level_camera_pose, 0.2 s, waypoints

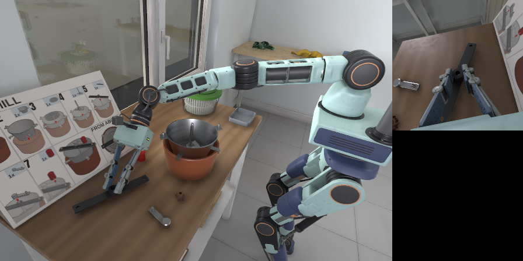R -194 504 463, -25 65 -72, -94 1 33, 24. Base. Camera 547, 4 55 84, 100 -8 0
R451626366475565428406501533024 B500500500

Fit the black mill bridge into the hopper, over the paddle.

R452618366474565428406501534000
